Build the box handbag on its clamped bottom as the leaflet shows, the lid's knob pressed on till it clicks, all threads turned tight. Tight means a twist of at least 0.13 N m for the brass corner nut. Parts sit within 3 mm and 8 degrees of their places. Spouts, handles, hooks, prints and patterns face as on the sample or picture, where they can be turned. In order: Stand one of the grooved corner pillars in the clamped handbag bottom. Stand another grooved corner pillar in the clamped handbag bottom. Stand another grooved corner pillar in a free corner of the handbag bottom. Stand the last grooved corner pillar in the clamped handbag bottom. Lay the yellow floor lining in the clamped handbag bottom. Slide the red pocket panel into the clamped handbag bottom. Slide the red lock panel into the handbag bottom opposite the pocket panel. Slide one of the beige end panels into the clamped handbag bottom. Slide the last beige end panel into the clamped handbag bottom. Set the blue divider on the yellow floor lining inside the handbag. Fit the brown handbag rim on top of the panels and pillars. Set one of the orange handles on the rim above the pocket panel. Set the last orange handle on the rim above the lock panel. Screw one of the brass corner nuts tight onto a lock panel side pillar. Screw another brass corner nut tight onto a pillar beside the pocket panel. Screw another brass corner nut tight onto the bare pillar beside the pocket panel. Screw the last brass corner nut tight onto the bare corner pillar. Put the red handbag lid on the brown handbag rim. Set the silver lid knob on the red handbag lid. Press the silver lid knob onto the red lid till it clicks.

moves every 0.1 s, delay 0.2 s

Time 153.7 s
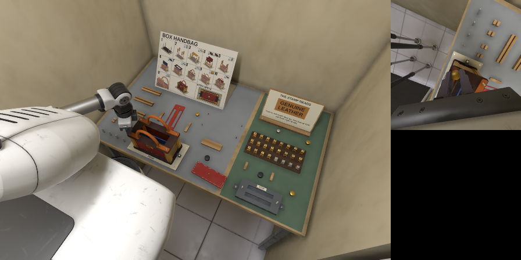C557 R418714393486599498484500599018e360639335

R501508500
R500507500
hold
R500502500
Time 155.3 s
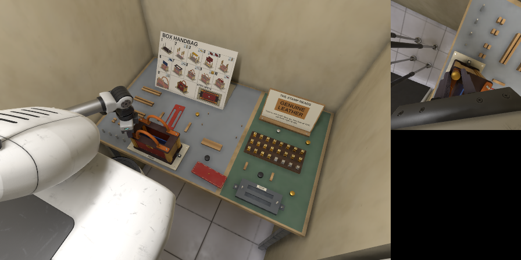C557 R418718393488599497483501599025e359642334

R500499500501500493500
hold
hold
hold
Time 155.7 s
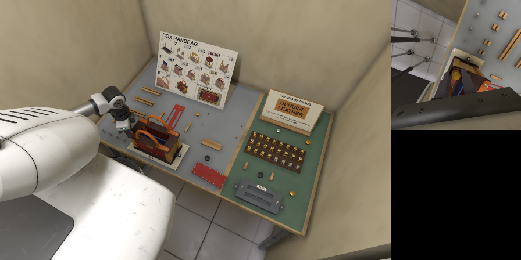C557 R418717393499600499483501599025e357646329

R500499500500500500475
hold
hold
hold
hold
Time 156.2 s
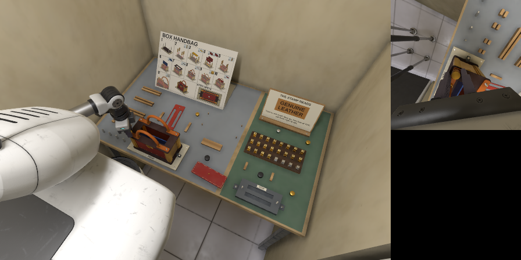C557 R418717393500600499483501599025e357646329

hold
R500501500
R500503500
R500503500500512500500
R500503500500533500500
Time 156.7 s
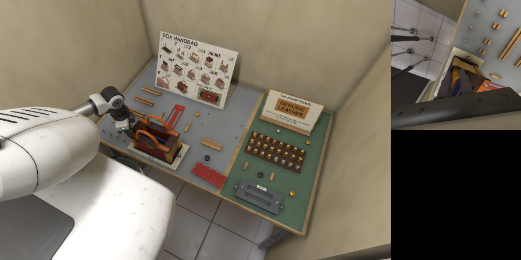C557 R418717393500600499483501599018e357646329

R500503500500549500500
R500503500500555500500e498515502
R500503500500555500500
R500503500500556500500
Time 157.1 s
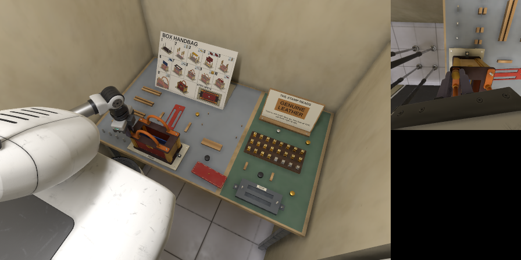C557 R418717393499600499539501592018e356649329

R500503500500556500500
R500503500500556500500
R500503500499556500500
R500503500499556500500
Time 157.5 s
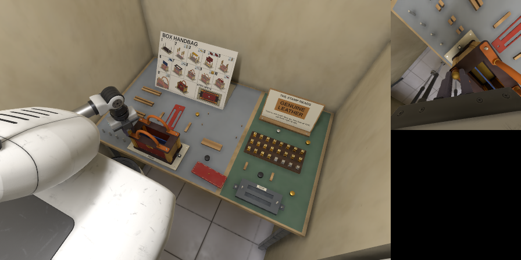C557 R418717393499600499588501547018e355652329

R500503500500556500500e499512501
R500503500500556500500
R500503500500556500500
R500503500499556500500
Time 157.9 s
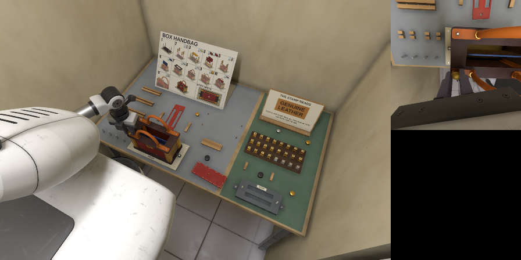C557 R418717393499600499596501471018e355656330

R500503500499556500500
R500503500499556500500e498512500
R500503500499556499500
R500503500499556499500
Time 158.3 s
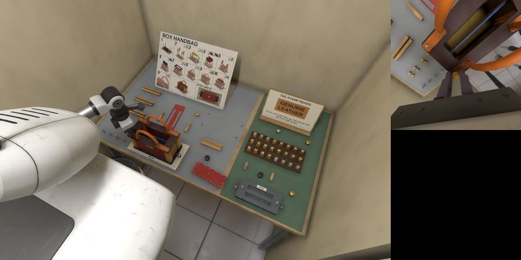C557 R418717393499600499539500408018e355660330

R500503500499556500500
R500503500500556500500
R500503500500556500500
R500503500500556500500
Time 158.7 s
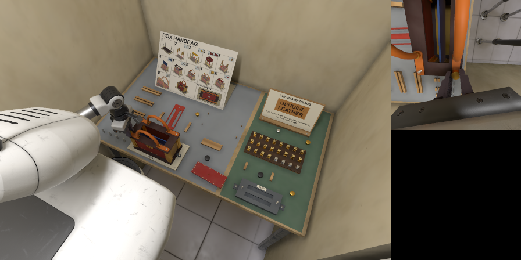C557 R418717393499600499472499404018e355662330

R500503500499556500500
R500503500499556500500
R500503500500556500500
R500503499500556500500e499510499
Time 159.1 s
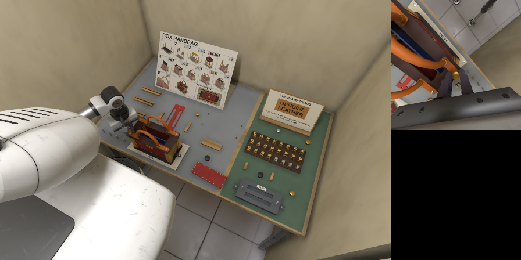C557 R418717393499600499413499451018e354664330

R500503499500556500500
R500503499499556500500
R500503499499545500500
R500503499499524500500
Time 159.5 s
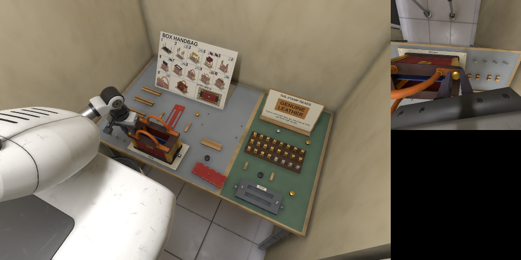C557 R418717393499600500407500536018e354667331

hold
hold
R500503499500496500510
R500503499500490500507
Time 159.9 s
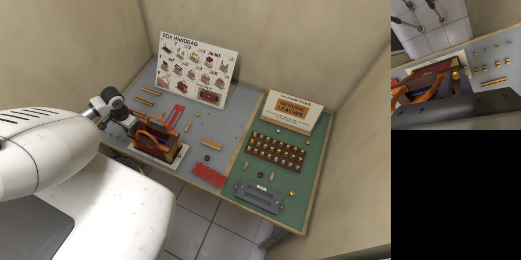C557 R418717393499600499416500554018e354668331

R500503499499473500500
R500503499499455500500
R500501500500445500500e501497501
R500500500500444500500
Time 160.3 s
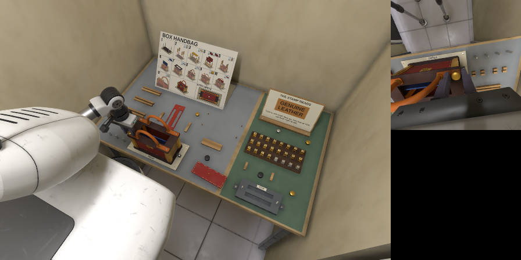C557 R418718393499600499402500521025e354667330

R500500500500444500500
R500500500500444500500
R500500500500444500500
R500500500500444500500
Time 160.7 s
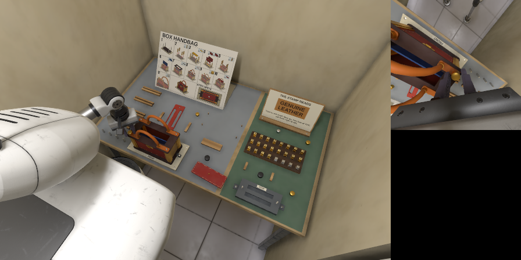C557 R418718393499600499411499454025e354666330

R500500500500444500500e500495499
R500500500500444500500
R500500500500443500500
R500499500500443500500e500494499
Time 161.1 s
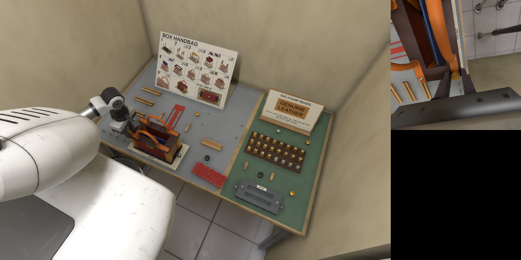C557 R418718393500600499480499402025e354663330

R500500500500444500500
R500500500500444500500
R500501500500444500500
R500500500500444501500e500494500
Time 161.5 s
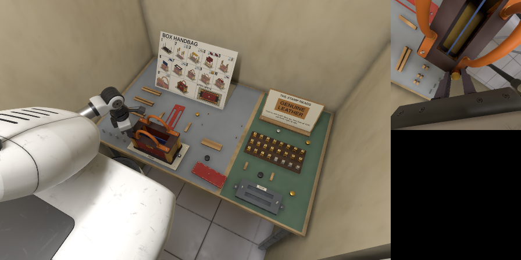C557 R418718393500600499547499412025e355661330

R500500500500444501500
R500500500500444500500
R500500500500444500500
R500500500500444500500
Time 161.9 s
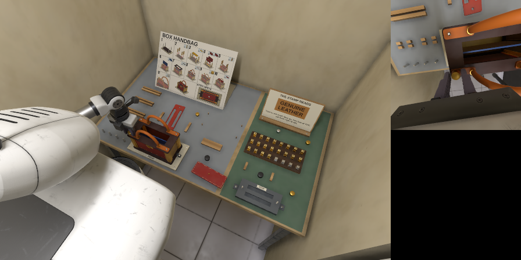C557 R418718393499600499598500482025e355657330

R500500500500444500500
R500500500500443500500e501493499
R500500500500443501500
R500500501500444501500
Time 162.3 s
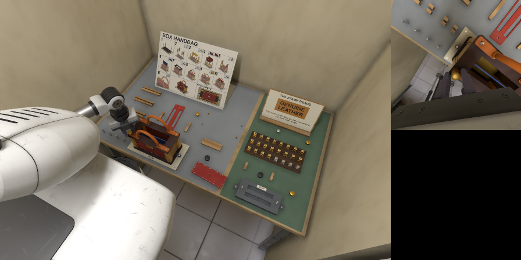C557 R418718392500600499582501557025e355653329

R500500500501444500500
R500500500501444500500
R500500500500444500500e502491500
R500500500499448500475
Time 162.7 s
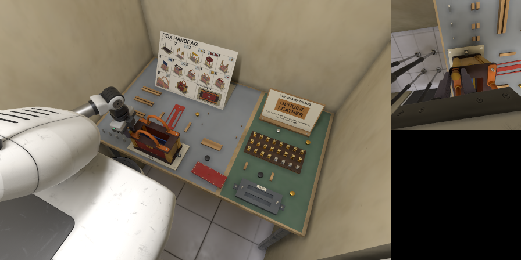C557 R418718393500600499526501597025e356649329

R500500500500470500500
R500500500500496500500
R500500500500525500500
R500500500500545500500
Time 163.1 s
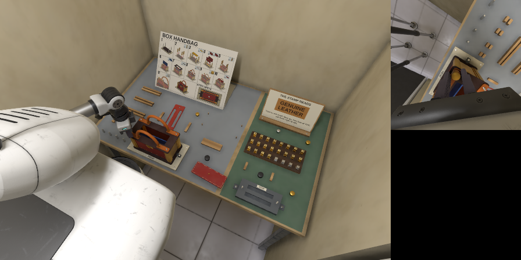C557 R418718393499600499473501596025e357646329

R500500500500555500500
R500500500500556500500e497513500
R500500500500556500500
R500500500500556500500
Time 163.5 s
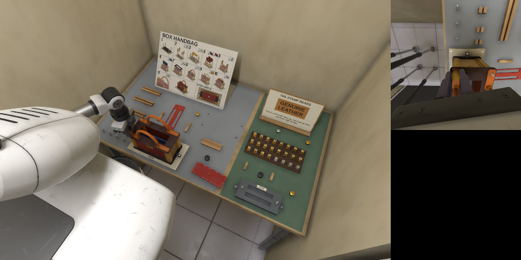C557 R418718393499600499541501591018e356650329

R500500500500556500500
R500500500500557500500e498512500
R500500500500557500500
R500500500499556500500
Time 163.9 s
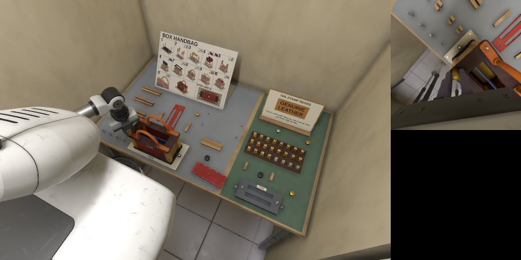C557 R418718393499600499594501535018e355654329

R500500500499556500500
R500500500500556500500
R500499500500557499500
R500499499500557500500e499511500
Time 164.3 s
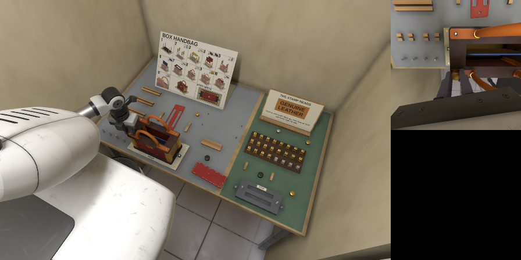C557 R418718393499600499594501467018e355657330

R500499500500556500500
R500499500499556500500
R500499500499556500500
R500499500500556500500
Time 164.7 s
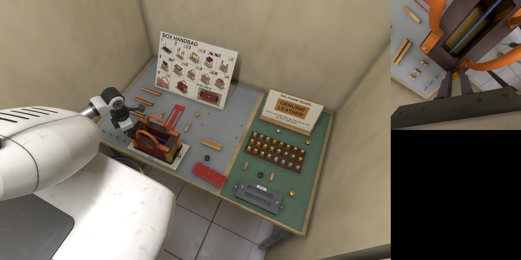C557 R418718393499600499542500409018e355661330

R500499500500557499500
R500499500500557500500
R500499500500556500500
R500499500500556500500e500509501
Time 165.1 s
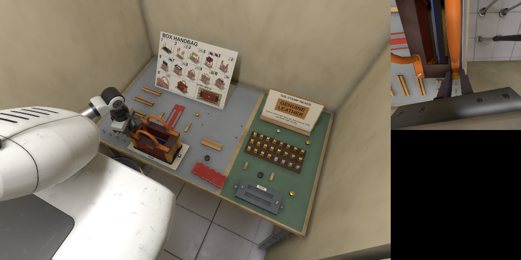C557 R418718393500600499465499406018e354663330

R500499500499556500500
R500499500499557500500
R500499500500557500500
R500499500500556500500
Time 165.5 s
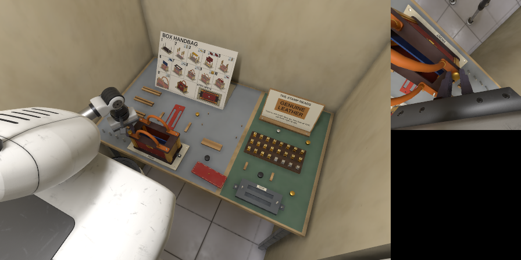C557 R418718393499600499409499459018e354666330

R500499500500556500500
R500499500500553500500
R500499500500535500500
hold
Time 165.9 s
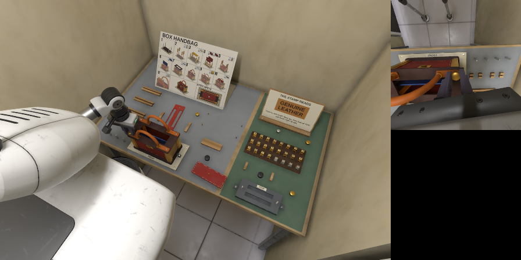C557 R418718393499600499410500544018e354668331

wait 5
R500498500
hold
hold
R500498500500496500510
R500498500500490500507
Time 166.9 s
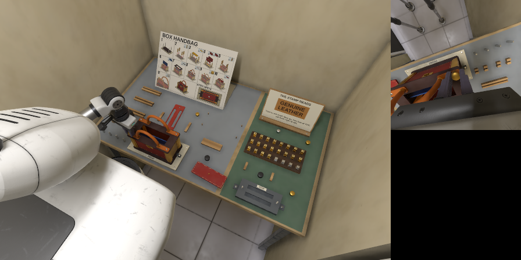C557 R418718393499600499416500555018e354668331

R500498500500472500500
R500498500500455500500
R500498499500446500500e500498500
R500500499500444500500
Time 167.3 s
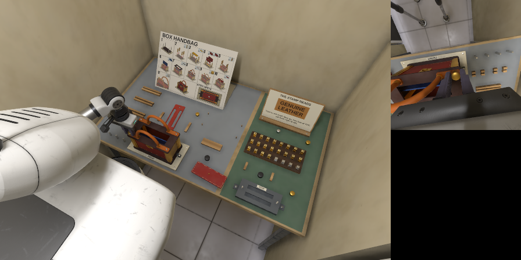C557 R418718393499600499402499522025e355667331

R500501500500444500500
R500501500500444500500
R500500500500444500500
R500500500500443500500
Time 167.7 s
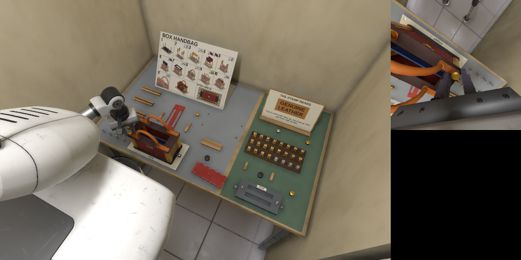C557 R418718393499600499411499455025e354666331

R500500500500443500500
R500500500500444500500
R500500500500444500500
R500500500500444500500e500496499
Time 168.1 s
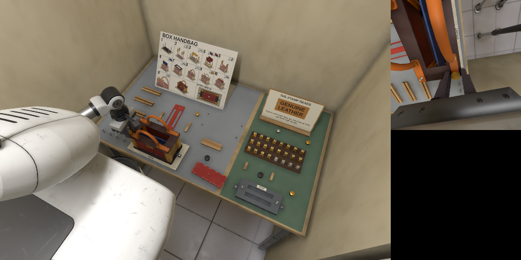C557 R418718393499600499479499402025e355662330

R500500500500443500500
R500500500500443500500
R500499500500444501500
R500499500500444501500
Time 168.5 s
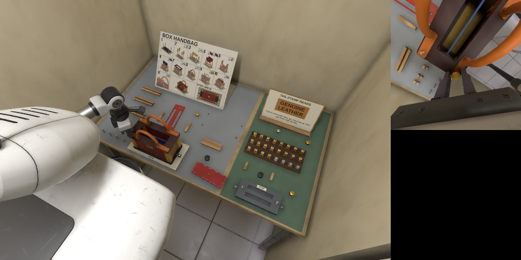C557 R418718393500600499547499412025e355661330

R500500500501444500500
R500500500501444500500e500494497
R500500500500444500500
R500500500500444500500
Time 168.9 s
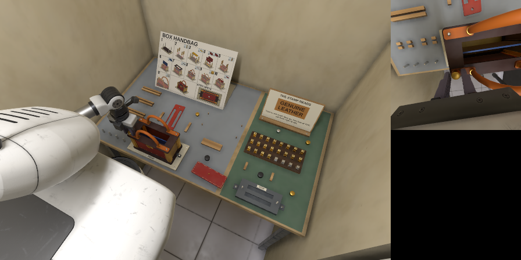C557 R418718393500600499596500472025e355657330

R500500500500443500500
R500500500500443500500e501491499
R500500500500444500500
R500500500500444500500
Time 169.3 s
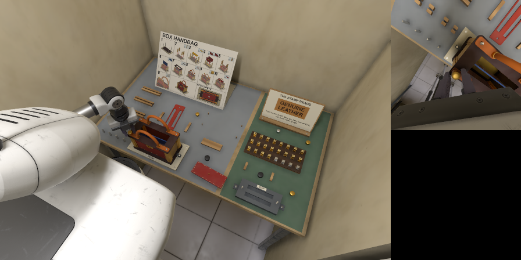C557 R418718393500600499582501557025e355652329

R500500500500444501500e502490501
R500500500500444501500
R500500500500444500500
R500500500500448500475
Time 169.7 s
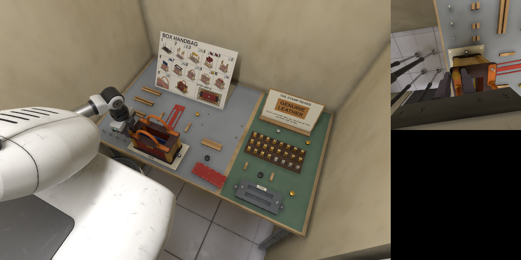C557 R418718393499600499527501596025e356649329

R500500500500469500500
R500500500500496500500
R500500500500525500500
R500500500500545500500
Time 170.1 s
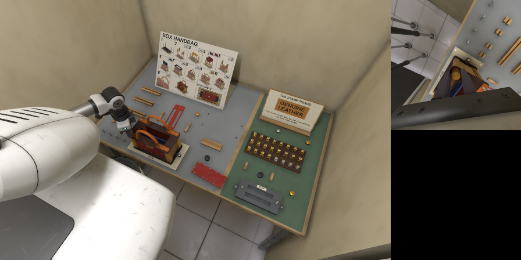C557 R418718393499600499471501596019e357645329

R500500500500555500500e497516501
R500500500500556500500
R500500500499556500500
R500500500499556500500
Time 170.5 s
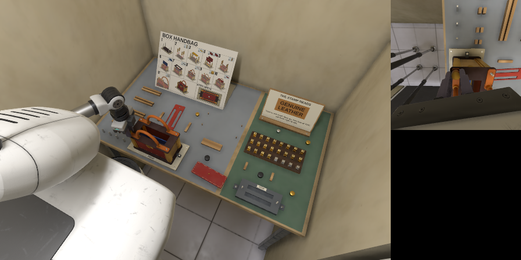C557 R418718393499600499532501595018e356648329

R500500500499557500500
R500500500500557499500
R500500500500556499500
R500500500500556500500
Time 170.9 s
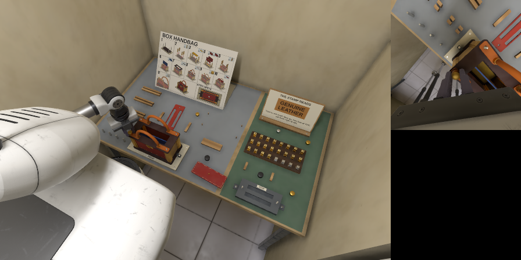C557 R418718393499600499590501544018e355653330

R500500500500556500500e499510501
R500500500500556500500
R500500500500557500500
R500500499500557500500
